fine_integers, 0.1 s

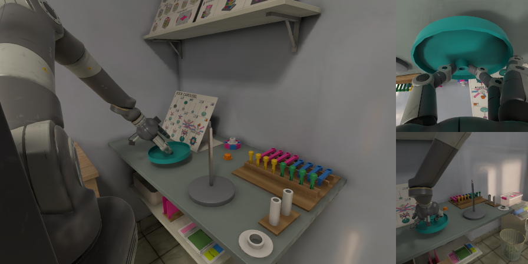R 703 -137 69, 18 -56 -81, 97 25 4, 23, tips 0 -24 175, 30 110 169, 0 23 178, -30 105 172. Base. Camera -177 -198 444, 94 -9 -33, -11 -99 -4
70329,-13652,6914,15978,20319,-4708,2319,0,-2372,17543,3034,10961,16914,0,2277,17775,-3034,10478,17194,0,0,0

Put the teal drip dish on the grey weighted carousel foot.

68463,-14957,10812,17549,19070,-5459,808,0,228,16443,3034,10804,17022,0,-1423,15975,-3034,10215,17350,-12,0,-3
